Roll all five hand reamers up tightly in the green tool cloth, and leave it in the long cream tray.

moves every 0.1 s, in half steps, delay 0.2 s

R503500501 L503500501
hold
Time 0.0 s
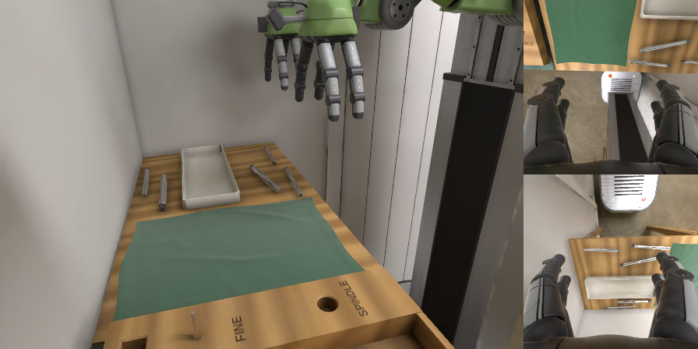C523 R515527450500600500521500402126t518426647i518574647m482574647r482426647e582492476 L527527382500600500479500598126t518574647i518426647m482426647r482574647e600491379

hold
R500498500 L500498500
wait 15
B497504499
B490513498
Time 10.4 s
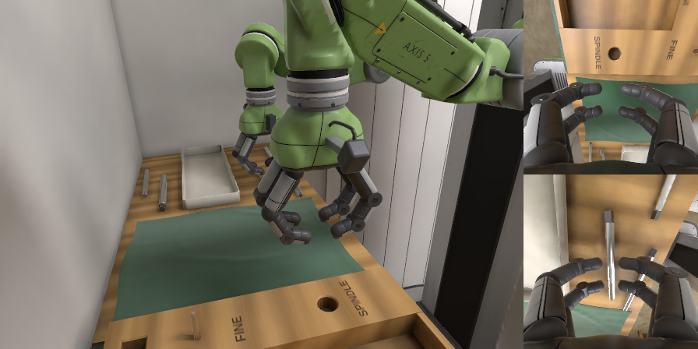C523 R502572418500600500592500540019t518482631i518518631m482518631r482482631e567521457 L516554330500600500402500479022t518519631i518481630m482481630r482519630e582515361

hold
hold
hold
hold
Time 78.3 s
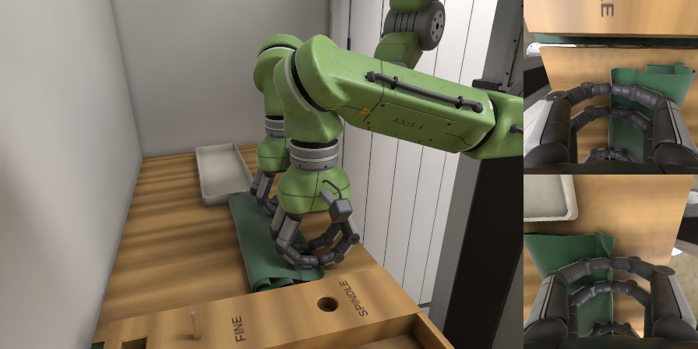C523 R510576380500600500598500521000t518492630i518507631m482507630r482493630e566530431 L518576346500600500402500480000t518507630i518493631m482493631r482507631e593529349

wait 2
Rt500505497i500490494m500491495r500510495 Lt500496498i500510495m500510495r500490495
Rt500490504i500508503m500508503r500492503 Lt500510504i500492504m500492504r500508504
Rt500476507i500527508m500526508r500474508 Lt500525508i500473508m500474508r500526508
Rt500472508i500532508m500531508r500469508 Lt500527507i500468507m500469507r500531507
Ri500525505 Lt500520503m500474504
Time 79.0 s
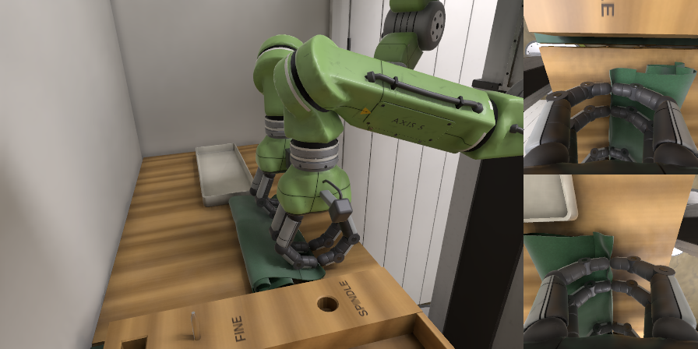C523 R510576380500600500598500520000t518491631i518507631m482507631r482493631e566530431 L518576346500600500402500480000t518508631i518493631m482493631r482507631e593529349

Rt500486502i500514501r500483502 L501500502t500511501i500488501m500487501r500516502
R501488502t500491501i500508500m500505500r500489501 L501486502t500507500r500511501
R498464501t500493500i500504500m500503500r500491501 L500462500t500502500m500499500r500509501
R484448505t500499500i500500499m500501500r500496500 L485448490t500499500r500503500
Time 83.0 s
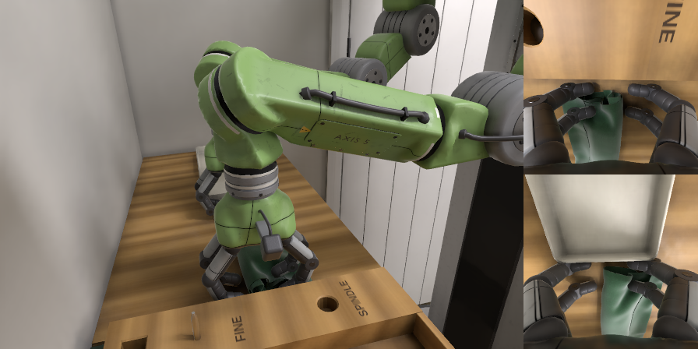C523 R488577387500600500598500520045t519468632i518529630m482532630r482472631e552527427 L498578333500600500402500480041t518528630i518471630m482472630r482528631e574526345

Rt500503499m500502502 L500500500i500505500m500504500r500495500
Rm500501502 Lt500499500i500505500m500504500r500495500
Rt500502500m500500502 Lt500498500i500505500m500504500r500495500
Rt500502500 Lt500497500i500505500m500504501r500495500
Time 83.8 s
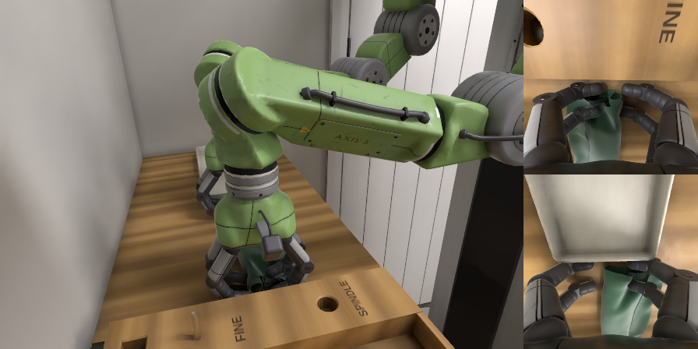C523 R488577387500600500598500521041t519471631i518529630m482532631r482472631e552527427 L498578333500600500402500480021t518520630i518483630m482480630r482517631e574526345

Rm500498501 Lt500496500i500505500r500495500
Lt500496500i500505500m500504500r500495500
Rt500499500 Lt500496500i500505500m500504501r500495500
Rm500499501 Lt500496500i500505500m500504500r500494499
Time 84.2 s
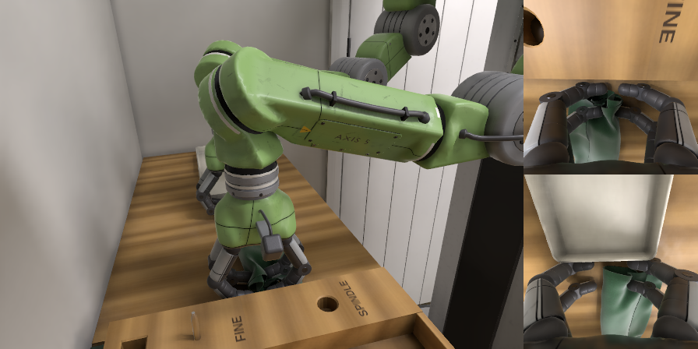C523 R488577387501600500598500521041t519472630i518529630m482530631r482472631e552527427 L498578333500600500402500480011t518516630i518489630m482484630r482512631e574526344

Rm500499501 Lt500496500i500505500m500505500r500494499
Lt500496500i500505500m500500501r500494499
Rm500499501 Lt500496500i500505500m500499500r500499499
Lt500496500i500505500
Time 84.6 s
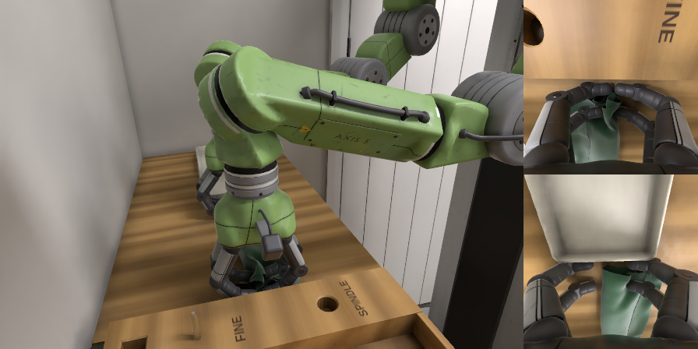C523 R488577387501600500598500521042t519471630i518529630m482530631r482472631e552527427 L498577333500600500402500480001t518511630i518494631m482486630r482508631e573526344

Lt500495500
hold
Lt500494499
Rm500499500 Lt500494498
Lt500494498i500504498
Lt500493498
Lt500497497i500506497m500502500r500498499
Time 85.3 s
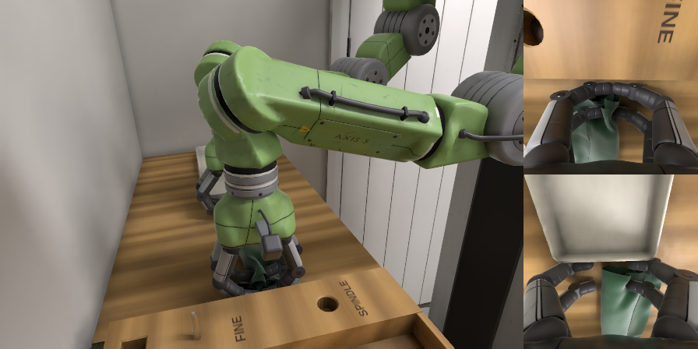C523 R488577387501600500598500521042t519471630i518529630m482529631r482472631e552527427 L498577333500600500402500480000t518507633i518496633m482485630r482507631e573526345

Rm500500501 Lt500491493i500515490m500511495r500488493
Lt500485487i500523481m500520488r500481486
Lt500482486i500527478m500522486r500478483
Rm500501501 Lt500483486i500526478
hold
Lt500484487i500526479r500480485
hold
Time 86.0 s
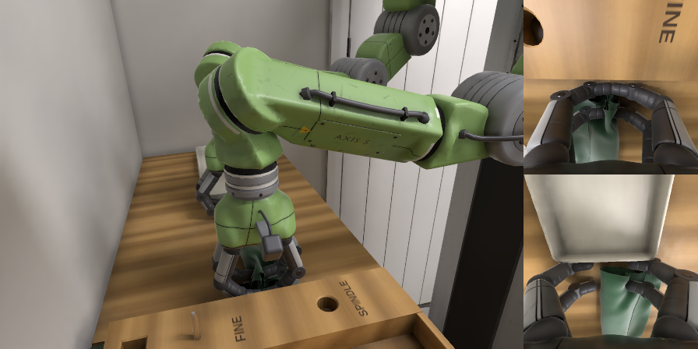C523 R488577387500600500598500521041t519472631i518529630m482529630r482472631e552527427 L498578333500600500402500480000t518505631i518496632m482488628r482505629e574526345

hold
Rt500501500
hold
hold
hold
Rm500502502
hold
hold
Rt500499501
hold
hold
hold
Rt500500499
hold
hold
hold
hold
hold
hold
hold
hold
Rt499500500
Rm500502501
hold
Rt501500500
Rt501500500
R503502501
hold
hold
hold
Rm500502502
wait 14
R503502505
R502504508
R502504503
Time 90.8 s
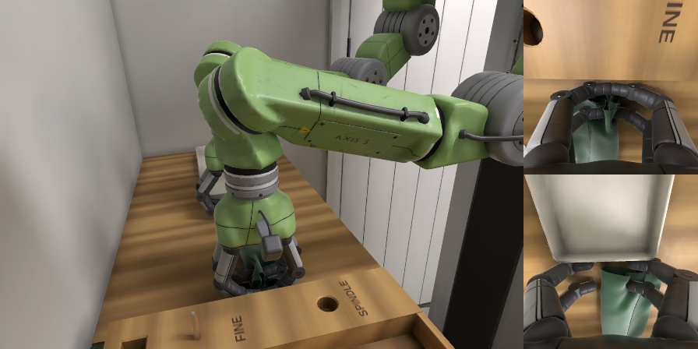C523 R488577387500600500598500521042t519471630i518529630m482529631r482472631e552527427 L498578333500600500402500480000t518505631i518496632m482488628r482505629e574526345

R503504498501500502500
hold
R503504498
Rm500503501
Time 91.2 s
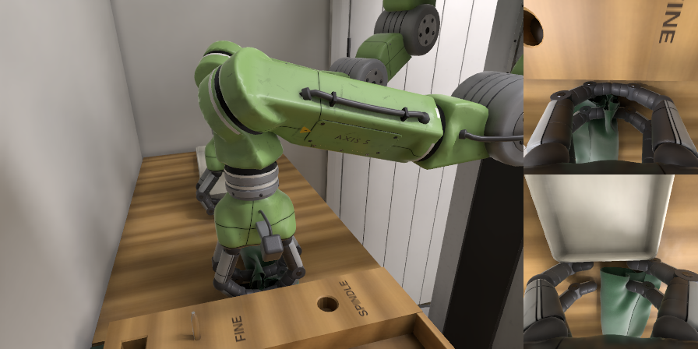C523 R488577387500600500598500520042t519471630i518529630m482529631r482472631e552527427 L498578333500600500402500480000t518505631i518496632m482488628r482505629e574526345

hold
hold
Rt500504500i500496500m500497501r500504500
Rt500505500i500495500m500496501r500505500
Rt500505500i500495500m500496501r500505500
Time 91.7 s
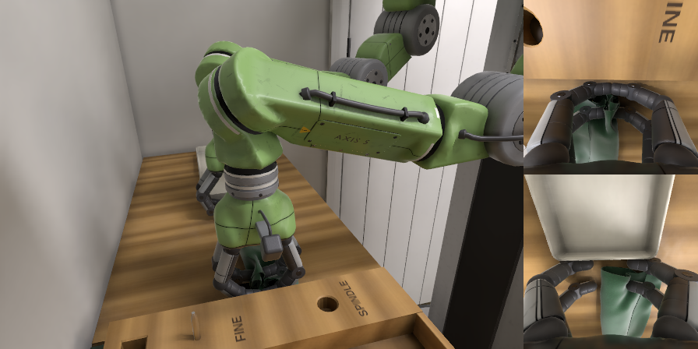C523 R488578387500600500598500521042t519471630i518529630m482529630r482472631e552527427 L498578333500600500402500480000t518505631i518496632m482488628r482505629e574526345

Ri500495500m500496501r500505500
Rt500502500i500495500m500496501r500505500
Rt500502500i500495500m500496501r500505500
Rt500503500i500495500m500496501r500505500
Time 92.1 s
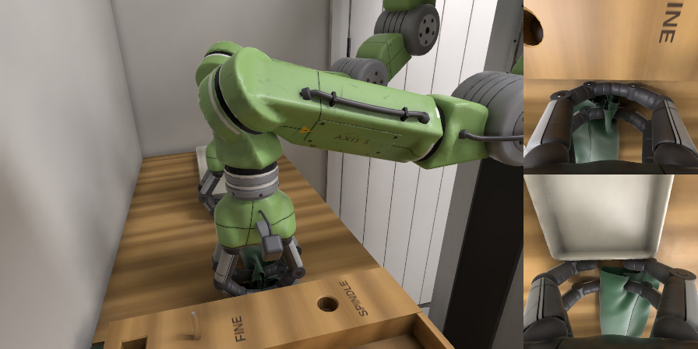C523 R488578387500600500598500521031t519476631i518523630m482525630r482477631e552527427 L498578333500600500402500480000t518505631i518496632m482488628r482505629e574526345

Rt500503500i500495500m500496501r500505500
Rt500503500i500495500m500496501r500505500
Rt500504500i500495500m500496501r500505500
Rt500504500i500495500m500496501r500505500
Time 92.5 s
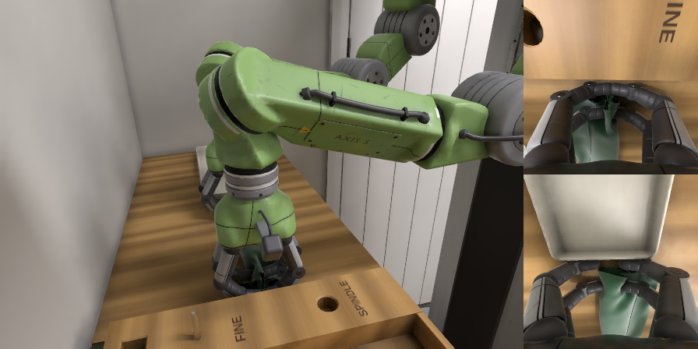C523 R488578387500600500598500521023t519479631i518518630m482521630r482482631e553527427 L498578333500600500402500480000t518505631i518496632m482488628r482505629e574526345

Rt500504500i500495500m500496501r500505500
Rt500504500i500495500m500496501r500505500
Rt500504500i500495500m500496501r500506500
Rt500504500i500495500m500496501r500506500
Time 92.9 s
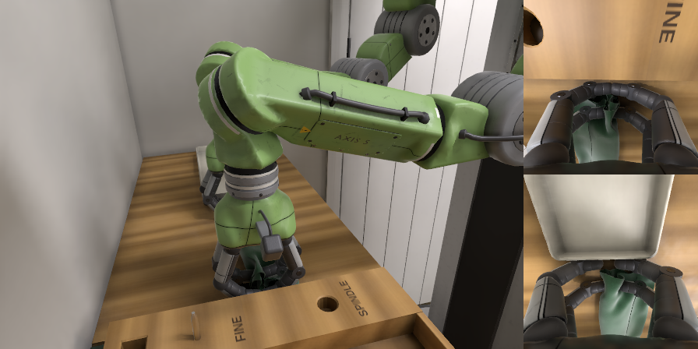C523 R488578387500600500598500521012t519484631i518512631m482517630r482488631e553528427 L498578333500600500402500480000t518505631i518496632m482488628r482505629e574526345

Rt500504500i500495500m500496501r500506500
Rt500504500i500495500m500500501r500506499
Rt500504500i500495500m500501500r500507499
Rt500505500i500495500r500502498
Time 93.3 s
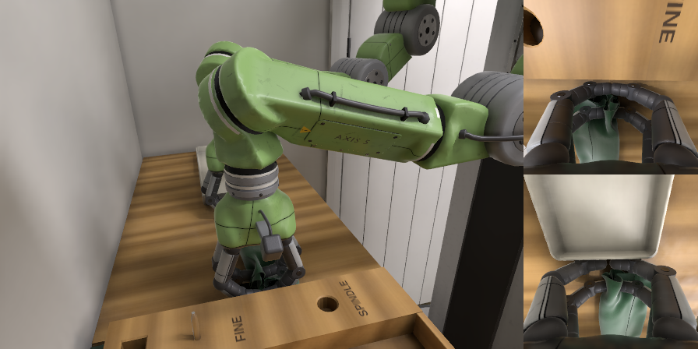C523 R488578387500600500598500521002t519488631i518506631m482515630r482493632e553527427 L498578333500600500402500480000t518505631i518496632m482488628r482505629e574526345

Rt500505499
Rt500505499
Rt500506499m500500501r500501499
hold
Rt500506498
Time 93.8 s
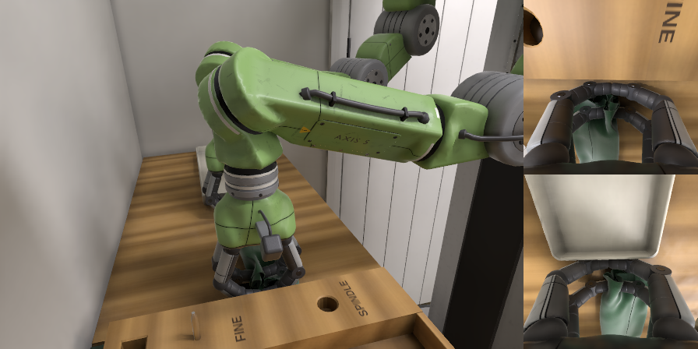C523 R488577387500600500598500521000t519493632i518504633m482516630r482494631e552527427 L498578333500600500402500480000t518505631i518496632m482488628r482505629e574526345

R504504502t500507498
Rt500503498i500496497m500499500r500502499
Rt500508494i500486491m500489495r500511493
Rt500514489i500478483m500481489r500519486
Rt500517486i500474478m500477485r500523482
hold
Ri500475480m500479487r500521484
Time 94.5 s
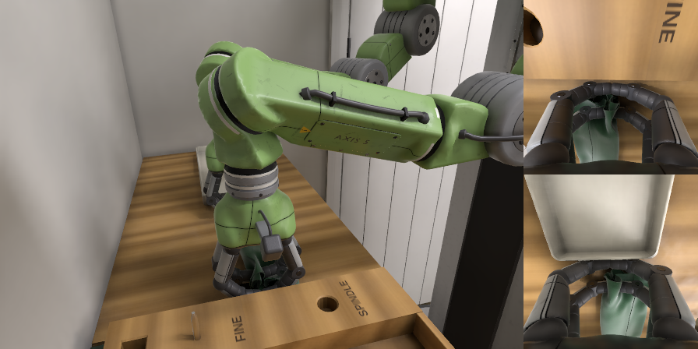C523 R488578387500600500598500521000t519495631i518504631m482514629r482496629e553527427 L498578333500600500402500480000t518505631i518496632m482488628r482505629e574526345

hold
R503498501500502500500 L501496502
R502488499 L501486502
R499474498500504500500 L498472501500502500500
R492460498 L491460501
R486454496 L486454499
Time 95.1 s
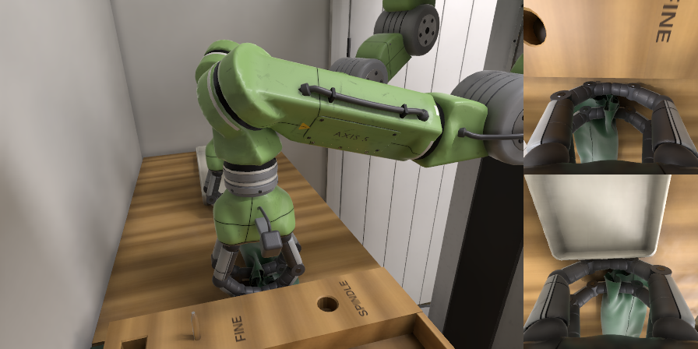C523 R488576387500600500598500519000t519495631i518504631m482513628r482496629e553527427 L498576333500600500402500480000t518505631i518496632m482488628r482505629e574526345

R484454496 L483454498
R486462496 L487462498
R493476500 L493476500
hold
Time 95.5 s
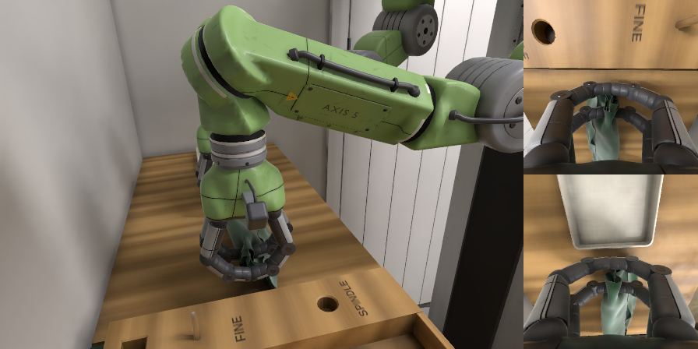C523 R485568386500600500598500518000t519495631i518504631m482513628r482496630e549523426 L495568332500600500402500481000t518505631i518496632m482488629r482505629e570522344

hold
L503496501501500502500
hold
hold
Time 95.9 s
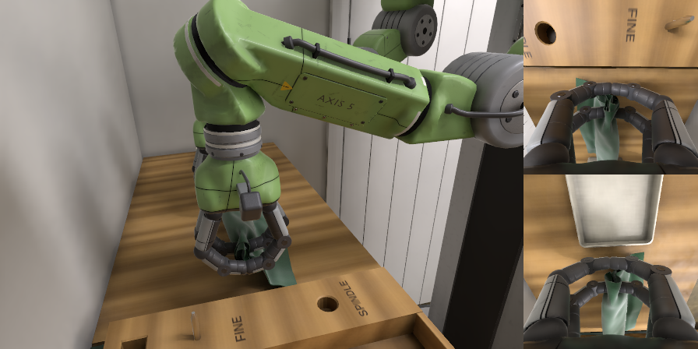C523 R484566386500600500598500518000t519495631i518504631m482513628r482496630e548522425 L494566332500600500402500481000t518505631i518496632m482488629r482505629e569520344

hold
hold
hold
hold
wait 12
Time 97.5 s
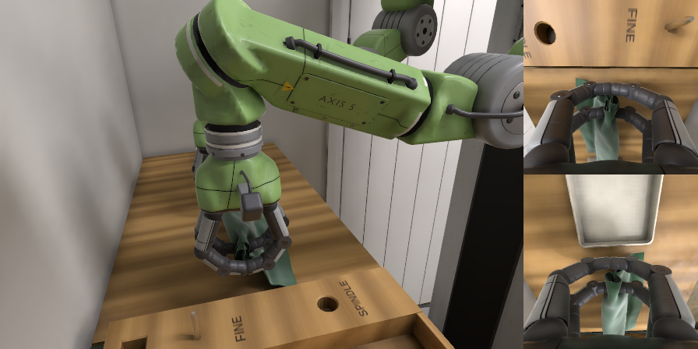C523 R484566386500600500598500518000t519495631i518504631m482513628r482496630e548522425 L494566332500600500402500481000t518505631i518496632m482488629r482505629e569521344

hold
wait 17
R485480502 L485480502
R466462501 L467462503
R448446502498498501500 L449444504
